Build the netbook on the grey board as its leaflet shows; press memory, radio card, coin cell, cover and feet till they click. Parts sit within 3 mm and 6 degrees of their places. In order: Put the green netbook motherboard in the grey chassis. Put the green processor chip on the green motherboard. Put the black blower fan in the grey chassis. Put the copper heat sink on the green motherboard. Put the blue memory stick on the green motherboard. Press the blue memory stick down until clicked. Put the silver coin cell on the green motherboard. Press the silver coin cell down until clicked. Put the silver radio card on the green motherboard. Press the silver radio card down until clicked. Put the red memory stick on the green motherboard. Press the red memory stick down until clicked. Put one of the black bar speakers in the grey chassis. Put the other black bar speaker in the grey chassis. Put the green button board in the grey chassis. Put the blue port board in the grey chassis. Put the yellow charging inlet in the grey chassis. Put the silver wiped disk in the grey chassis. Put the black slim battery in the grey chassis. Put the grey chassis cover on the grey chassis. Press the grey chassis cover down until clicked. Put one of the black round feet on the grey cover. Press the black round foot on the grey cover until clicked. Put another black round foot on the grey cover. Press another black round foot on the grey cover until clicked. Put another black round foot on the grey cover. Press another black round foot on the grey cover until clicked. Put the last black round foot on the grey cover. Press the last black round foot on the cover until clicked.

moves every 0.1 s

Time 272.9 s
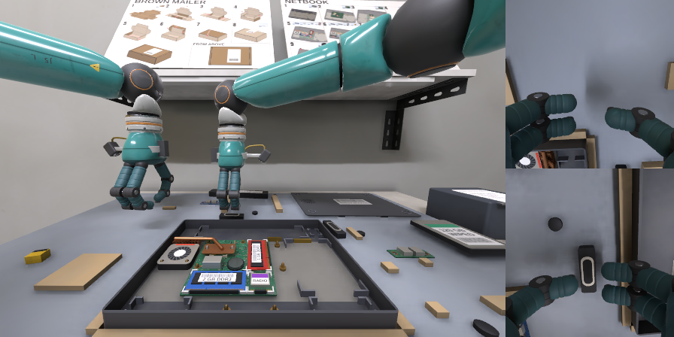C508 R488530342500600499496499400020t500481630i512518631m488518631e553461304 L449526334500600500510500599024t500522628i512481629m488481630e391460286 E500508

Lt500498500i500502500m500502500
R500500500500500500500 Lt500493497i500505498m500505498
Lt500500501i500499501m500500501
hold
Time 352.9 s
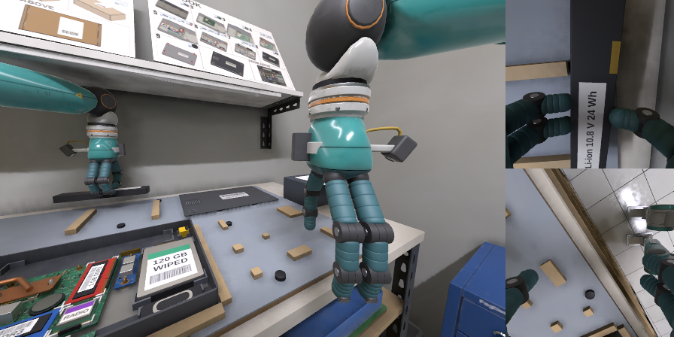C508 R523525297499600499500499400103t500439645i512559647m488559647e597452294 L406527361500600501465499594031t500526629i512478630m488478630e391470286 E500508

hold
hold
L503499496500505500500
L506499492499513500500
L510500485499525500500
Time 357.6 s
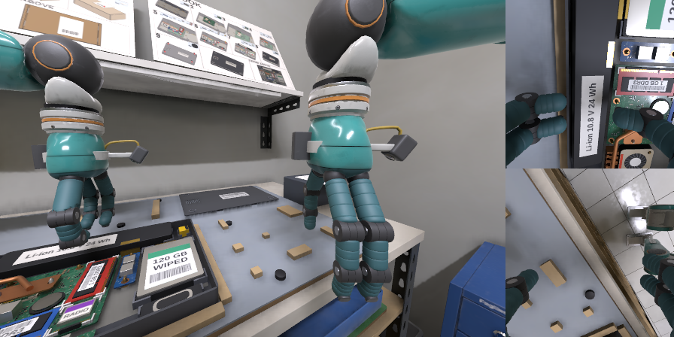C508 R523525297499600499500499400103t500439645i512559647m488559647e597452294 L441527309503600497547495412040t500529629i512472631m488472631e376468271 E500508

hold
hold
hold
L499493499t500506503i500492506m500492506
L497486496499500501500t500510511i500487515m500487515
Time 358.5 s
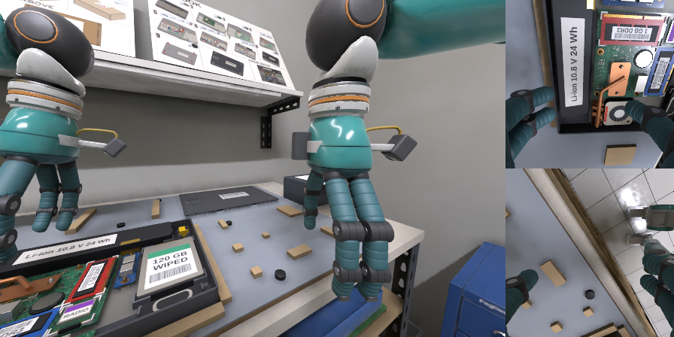C508 R523525297499600499500499400103t500439645i512559647m488559647e597452294 L432521298488598483547491412071t500545646i512457646m488457646e375463269 E500508

L473502467487502514500m500498501e499495497
L475504469488502513500
L483508479491501509500
L491512490495500505500
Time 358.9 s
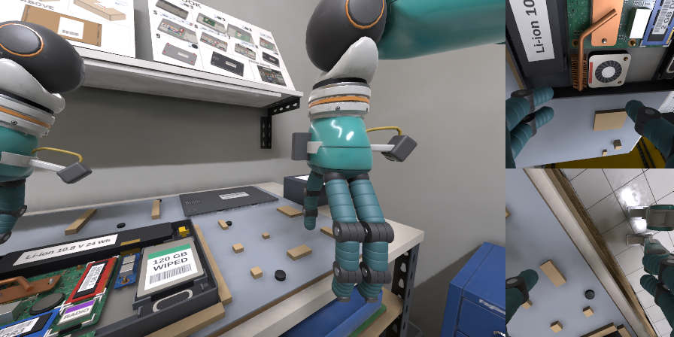C508 R523525297499600499500499400103t500439645i512559647m488559647e597452294 L422524287472591469547485413071t500545645i512456647m488456647e374463267 E500508

L497512497
L499510499
hold
L501502500
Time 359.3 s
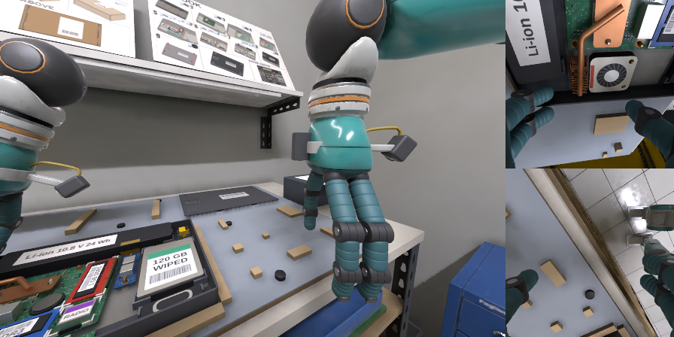C508 R523525297499600499500499400103t500439645i512559647m488559647e597452294 L422527286471591469547485413071t500545645i512456647m488456646e374465268 E500508

L502502501
L504502502
L505501503
L504501503e503498504
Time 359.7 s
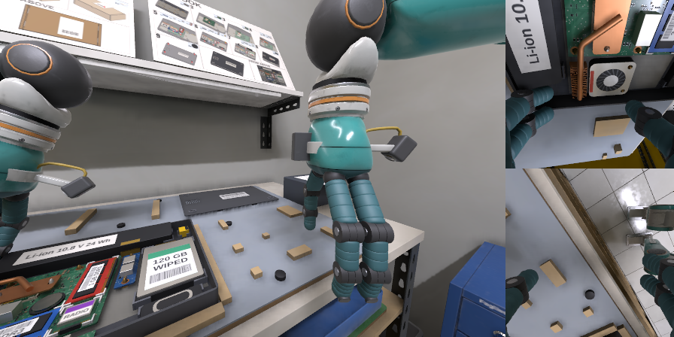C508 R523525297499600499500499400103t500439645i512559647m488559647e597452294 L423527287471590469547485413071t500545645i512456647m488456647e375465269 E500508

Le502496502
L501499501i500499500
L502495502e500493501
L505491505502501498500
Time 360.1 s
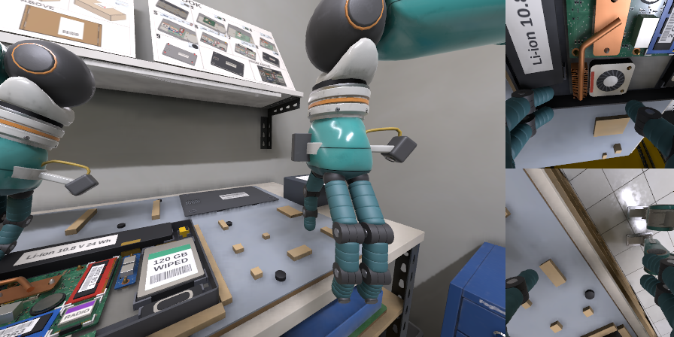C508 R523525297499600499500499400103t500439645i512559647m488559647e597452294 L424526288471591469547485413071t500545645i512457647m488456647e375463270 E500508

L513493514506501494500i500499499
L521499524510500491500
L529504531513501488500i500496500
L527506530512501489500i500494500
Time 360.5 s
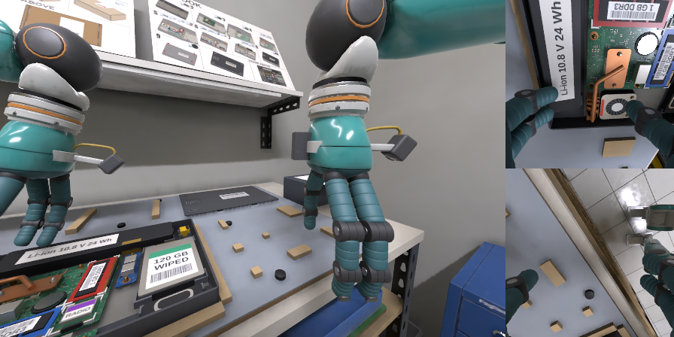C508 R523525297499600499500499400103t500439645i512559647m488559647e597452294 L433525298483597483545492411069t500545645i512462645m488456647e376463271 E500508

L525507529512501488500i500492501
L523508528512500488500i500490501
L519506523510500490500i500496501
L515502516507500493500i500501500
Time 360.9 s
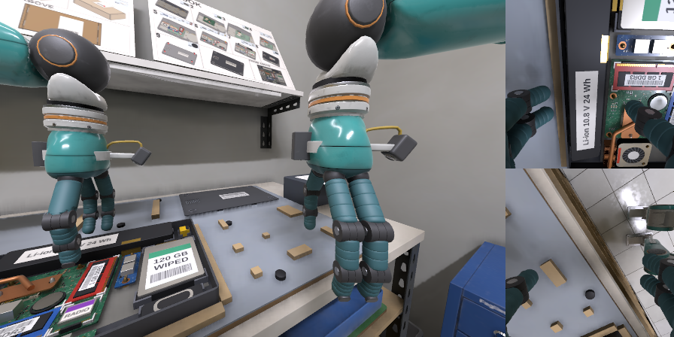C508 R523525297499600499500499400103t500439645i512559647m488559647e597452294 L442527308498600498544499410073t500545645i512454646m488456647e378465273 E500508

L508501508504500496500
Li500502500
hold
hold
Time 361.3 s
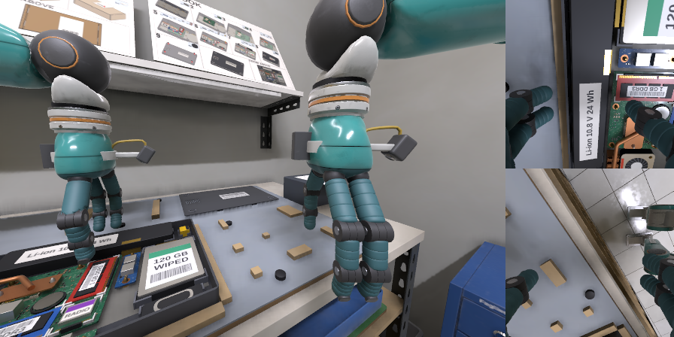C508 R523525297499600499500499400103t500439645i512559647m488559647e598452294 L444527310500600501544500410072t500544645i512456646m488456647e378466273 E500508

L496497505503500502500
L492493510506500503500
L487488518510500505500
L484485522513500507500
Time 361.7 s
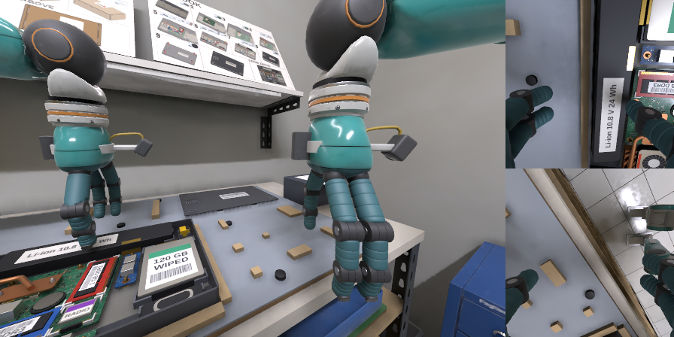C508 R523525297499600499500499400103t500439645i512559647m488559647e597452294 L439524316495599511544513411072t500544645i512456646m488456647e377464272 E500508

L486487520512500506500
L490492514509500504500
L495501507
L498509502502500501500
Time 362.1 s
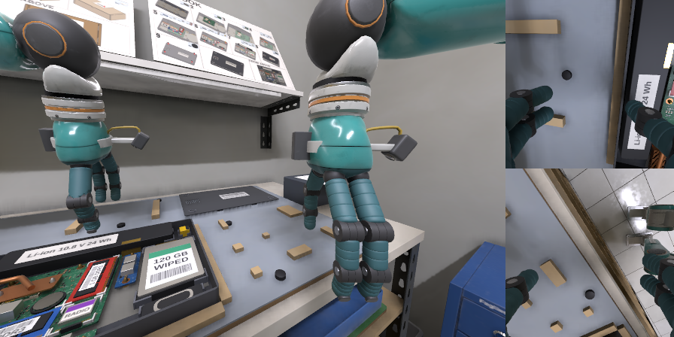C508 R523525297499600499500499400103t500439645i512559647m488559647e597452294 L435522321490597522543524413072t500545645i512456646m488456647e376462271 E500508

L500512500
L500511501
L500511501t500501500
L499513502
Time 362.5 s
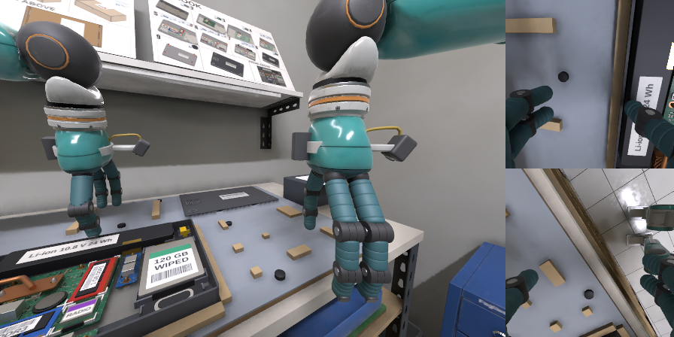C508 R523525297499600499500499400103t500439645i512559647m488559647e597452295 L435524321490597522543524413071t500544644i512456646m488456647e376464271 E500508

L499513502t500502501
L499507501501500501500
L499501501
L500494500t500502502
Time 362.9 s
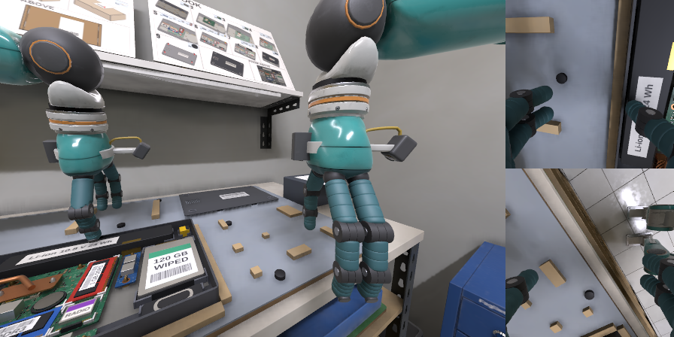C508 R523525297499600499500499400103t500439645i512559647m488559647e597452294 L435525321490597521543523413072t500545645i512456646m488456647e376464271 E500508

L500488500
L500485499t500500501
L501490499t500499499
hold
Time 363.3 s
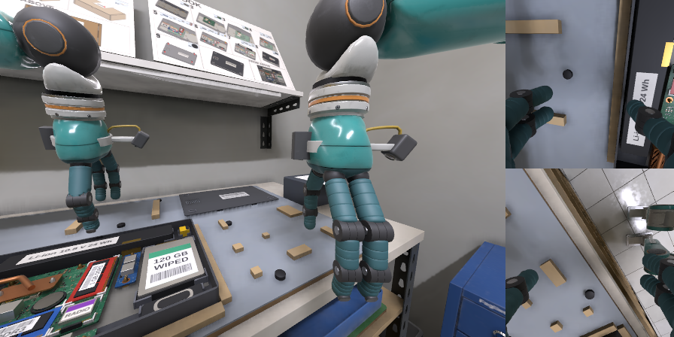C508 R523525297499600499500499400103t500439645i512559647m488559647e597452294 L436520321489597522543525413073t500546646i512456646m488456647e376463271 E500508

L500500500
hold
hold
L499501497
L499503494
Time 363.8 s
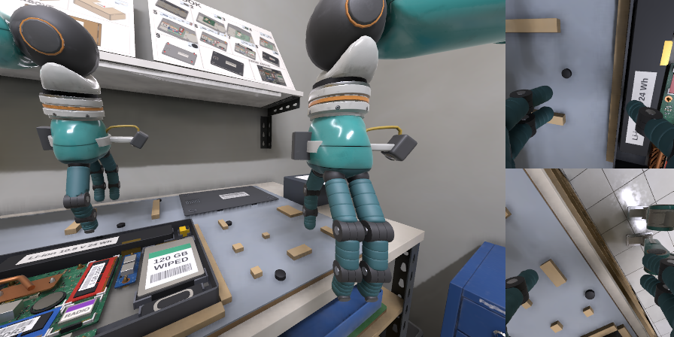C508 R523525297499600499500499400103t500439645i512559647m488559647e597452294 L435521320489597522543525413072t500545645i512456646m488456647e376462271 E500508

L498503492
L498504492
L499507496
L500511499
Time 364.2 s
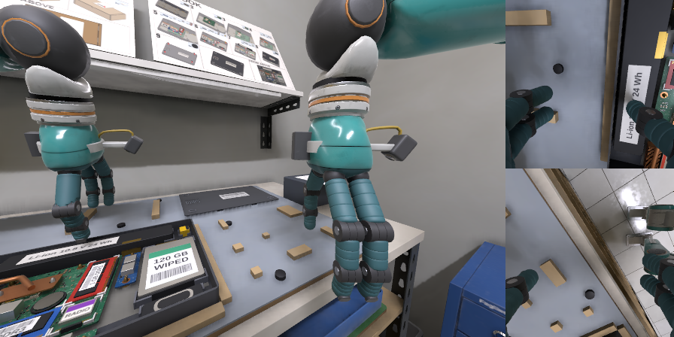C508 R523525297499600499500499400103t500439645i512559647m488559647e597452294 L435523318489597522543525413072t500545645i512456646m488456647e375463269 E500508

L500512500
L500510500
L500507500
hold
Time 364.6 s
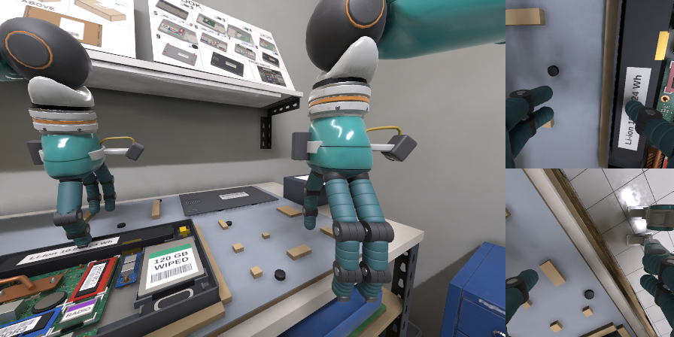C508 R523525297499600499500499400103t500439645i512559647m488559647e597452294 L435525318490597522543524413071t500544644i512456646m488456647e375464269 E500508

L499501501t500501501
L499496501
L500492500t500502501
L500489500501500500500
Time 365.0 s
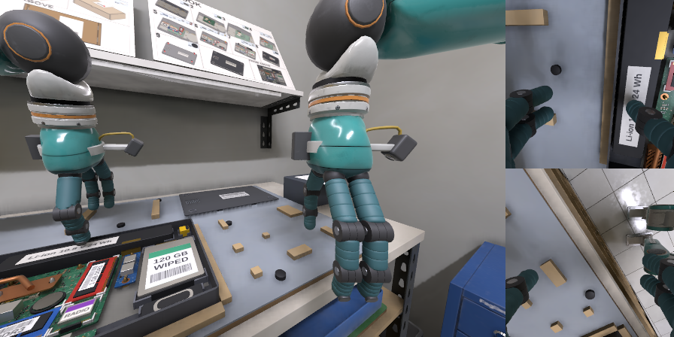C508 R523525297499600499500499400103t500439645i512559647m488559647e597452294 L435523318489597522543524413073t500546646i512456646m488456647e375463269 E500508

L500492500t500499500
Lt500499500
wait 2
B500499501
B501496504
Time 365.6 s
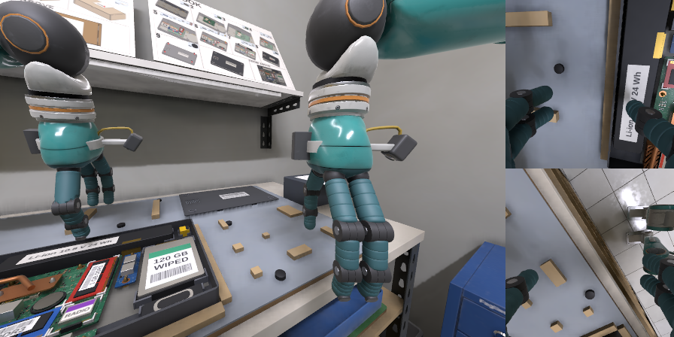C508 R523525297499600499500499400103t500439645i512559647m488559647e598452294 L435522318490597522543525413072t500545646i512456646m488456647e375462269 E500508

B502492509
B504487513
B505482518
B506478522
